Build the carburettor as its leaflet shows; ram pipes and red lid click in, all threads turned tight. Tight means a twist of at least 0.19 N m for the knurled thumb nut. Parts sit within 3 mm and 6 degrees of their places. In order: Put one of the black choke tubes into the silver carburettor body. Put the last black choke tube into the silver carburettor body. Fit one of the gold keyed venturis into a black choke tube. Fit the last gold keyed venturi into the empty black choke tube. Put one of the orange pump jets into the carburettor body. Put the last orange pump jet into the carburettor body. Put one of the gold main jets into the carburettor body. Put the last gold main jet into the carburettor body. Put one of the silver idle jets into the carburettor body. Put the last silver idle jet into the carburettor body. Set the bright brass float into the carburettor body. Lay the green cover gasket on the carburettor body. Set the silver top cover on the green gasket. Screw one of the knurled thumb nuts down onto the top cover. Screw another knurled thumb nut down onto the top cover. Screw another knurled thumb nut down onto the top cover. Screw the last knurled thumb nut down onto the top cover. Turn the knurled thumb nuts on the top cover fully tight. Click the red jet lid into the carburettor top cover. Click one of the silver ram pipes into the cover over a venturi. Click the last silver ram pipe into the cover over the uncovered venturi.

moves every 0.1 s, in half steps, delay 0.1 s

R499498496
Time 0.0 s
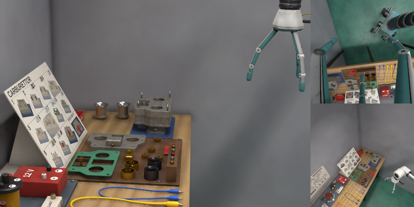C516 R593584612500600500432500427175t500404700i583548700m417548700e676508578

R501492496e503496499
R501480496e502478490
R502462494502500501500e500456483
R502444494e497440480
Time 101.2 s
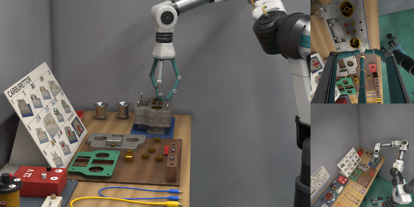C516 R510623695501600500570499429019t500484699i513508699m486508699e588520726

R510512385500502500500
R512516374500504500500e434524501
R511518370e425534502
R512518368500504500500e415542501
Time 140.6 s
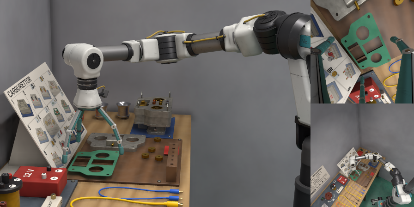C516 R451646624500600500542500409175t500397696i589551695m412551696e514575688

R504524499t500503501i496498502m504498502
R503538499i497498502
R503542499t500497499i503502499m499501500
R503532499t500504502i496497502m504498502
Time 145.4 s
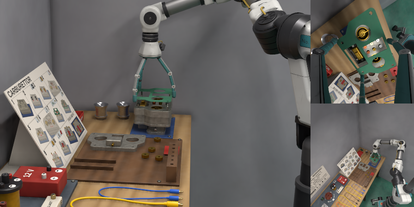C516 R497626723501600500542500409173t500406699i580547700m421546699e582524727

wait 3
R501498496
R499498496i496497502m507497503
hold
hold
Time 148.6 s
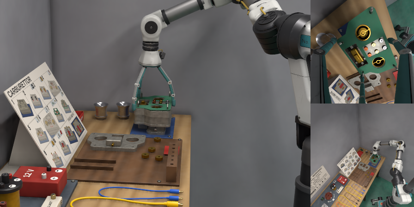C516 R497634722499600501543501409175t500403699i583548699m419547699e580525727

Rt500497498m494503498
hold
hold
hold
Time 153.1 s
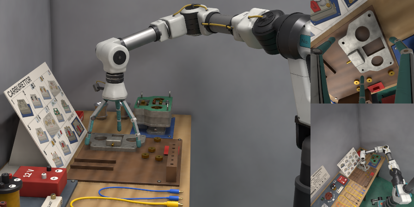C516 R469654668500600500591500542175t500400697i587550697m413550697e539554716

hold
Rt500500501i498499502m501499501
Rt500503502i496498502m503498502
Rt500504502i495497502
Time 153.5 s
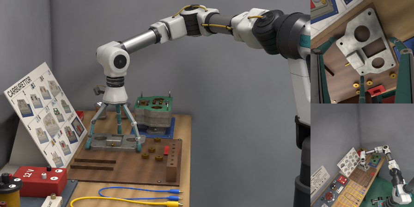C516 R469655668500600500591500542175t500400698i586549698m414549698e539555716

Rt500506502i494497501m504498502
Rm503498501
Rt500501500i495497500m505497500
Rt500501500i496497500
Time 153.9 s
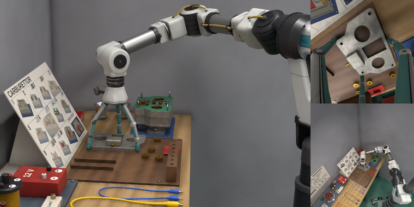C516 R469655668500600500591500542175t500404699i579546699m418547699e539554716

Rt500502501i499499501m501500501
Rt500508502i494497502m506497503
Rt500512504i488493504m513493505
Rt500514504i484491505m517490505
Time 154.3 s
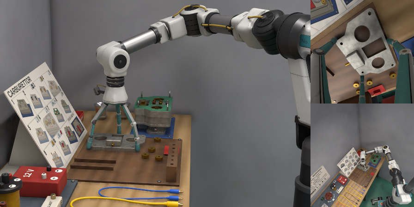C516 R469655668500600500591500542172t500406700i578545700m420547700e539554716

hold
Ri485491504
hold
Rm515490504
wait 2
R503492499
R504482499
R508458507500508500500
R512430519500516500500
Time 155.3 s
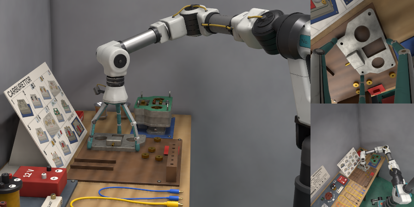C516 R469653668500600500591500541171t500406700i578545700m420546700e539554717

R521402535499530502500
R529384549499540502500
R536378558500550500500
R538384565500556500500e565448526
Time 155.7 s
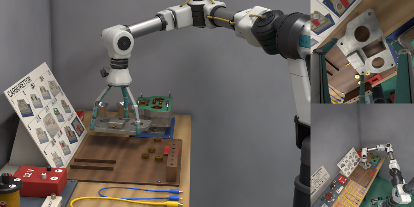C516 R473636676499600500598501520171t500406700i578545700m420546700e549544721

R545406576501566498500
R550430591500576500500m515489504
R558456604501586498500
R562476610500590500500
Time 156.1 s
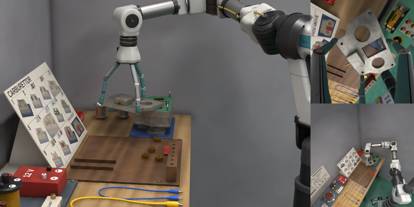C516 R481623691500600500597500476171t500406700i577545700m420546700e563533725

R563488613501592498500e579454510
R561492612501592498500e572464507
R559492607501590498500
R553492598500582500500
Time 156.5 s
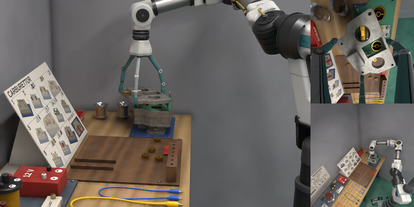C516 R491622711500600500569500428171t500406700i577545700m420546700e577525727

R545498576502564501500
R530506551502544501500
R516506525501524498500
R507502509
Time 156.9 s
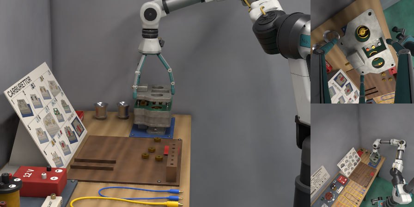C516 R497623722500600500543500410171t500406700i577545700m420546700e583522726

hold
hold
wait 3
R499494496
hold
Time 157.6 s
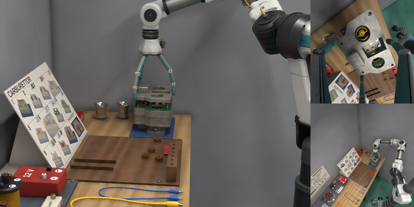C516 R498624722501600500542500409171t500406700i577545700m420546700e583522726

hold
hold
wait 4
R503494497502500501500i487492503m516489505
R504498495
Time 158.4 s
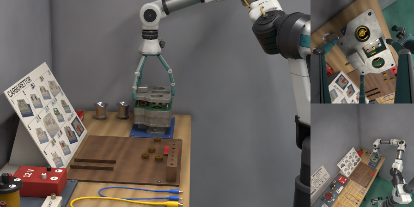C516 R497624722500600500542500409171t500406700i577545700m420546700e583522726

R504508495
R503516497
R501514498
hold
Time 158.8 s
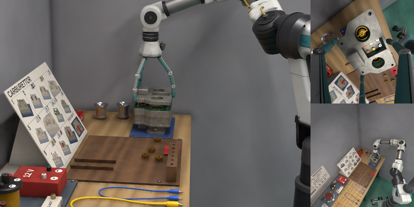C516 R497627722500600500542500409171t500406700i578545700m420546700e582522726

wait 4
R503494497
R503498497
R503504497
R503510499
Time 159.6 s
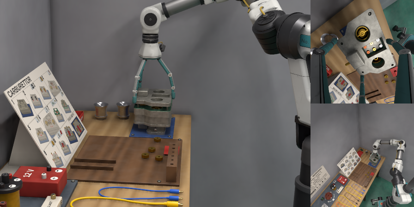C516 R497627722500600501542500409171t500406700i578545700m420546700e582522727

hold
R503502499
hold
hold
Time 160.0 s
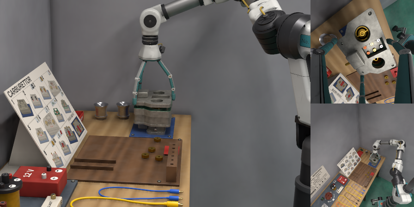C516 R497629722501600500542500409171t500406700i578545700m420546700e581523727

hold
hold
hold
R503492497
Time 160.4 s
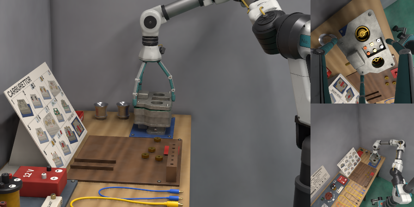C516 R498630722500600501542500409171t500406700i578545700m420546700e581523727

hold
hold
R503498499
R503508499t499509503i490494503m512491504
Rt500503501i497498501m504497502
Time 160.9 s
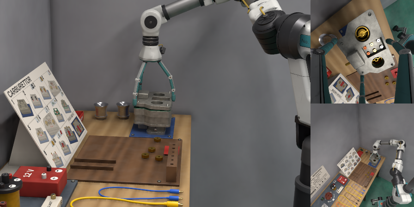C516 R498630722500600501542500409171t500406700i578545700m419546700e581523727

R501502496t500499500i501500500m499500500
R501498496t500499500i501501500m499501500
Rt500496499i505503500m497502499
Rt500495498i507504498m496503498
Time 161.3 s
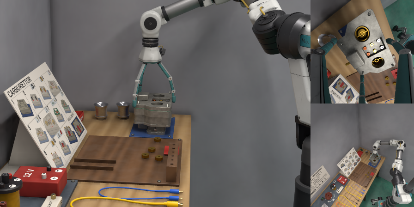C516 R498631722500600501542500409175t500404699i580546700m417547700e581523727

Ri506503498
Ri504502498
Rm499501499
hold
hold
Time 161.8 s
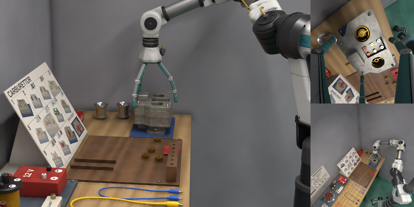C516 R498631722500600501542500409175t500400698i586550698m414550697e581523727

hold
hold
hold
R501500498
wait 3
Re496518505
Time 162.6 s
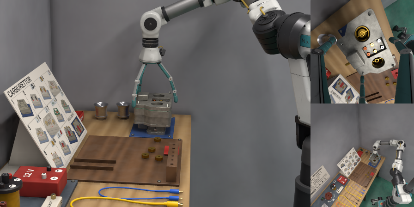C516 R498631722500600501542500409175t500400698i586550698m414550697e581523727

Re503530510
Re508546514
Re510552514
Re510558514
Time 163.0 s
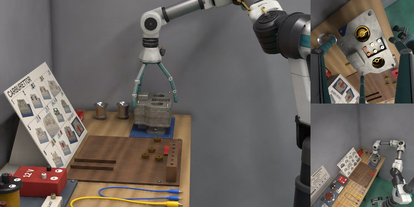C516 R498631722500600501542500409175t500400698i586550698m414550697e583529729

Re508560514
Re504562512
Re503558510
Re504558508
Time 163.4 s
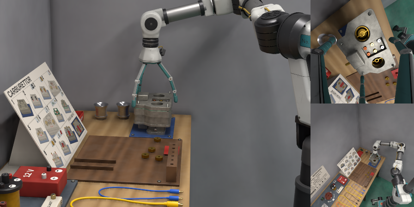C516 R498631722500600500542500409175t500400698i586550698m414550697e585539731

Re504556506
Re501556504
Re497558503
hold
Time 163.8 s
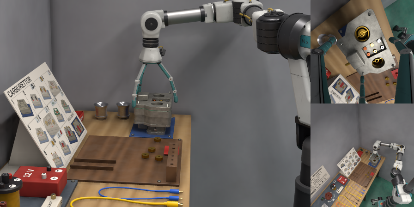C516 R498631722500600500542500409175t500400698i586550698m414550697e587549732

hold
hold
hold
R503480499t500504502i498499502m501499501e494506500
R501460496500498500500t500509502i493496502m506496502e500502500
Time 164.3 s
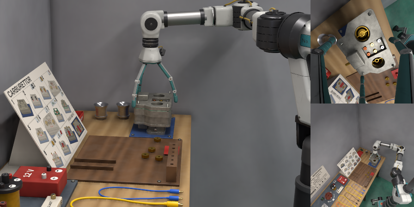C516 R498631722500600501542500409175t500400698i586550698m414550697e587551732

R502444488500494500500t500513501i489494501m509495502e500498500
R504440476500490500500t500512500i490494500m508495501e498494499
R508452454500480500500t500511500i490494500m509495501e494500500
R514470433500468500500t500512500i490494500m510494500
